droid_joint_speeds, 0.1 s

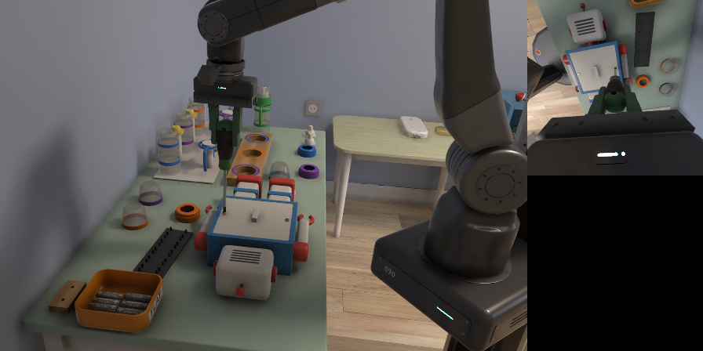R joints 39 28 85 0 67 95, 385 -347 249, 0 0 -100, 72 -69 0, 31. Torso joints 430. Base. Camera 776 386 585, -49 -75 -45, -85 53 4

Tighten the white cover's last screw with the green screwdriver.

[-0.01, -0.02, 0.03, 0.00, -0.03, 2.16, 0.81, 0.000, 0.000, 0.000, 0.00]
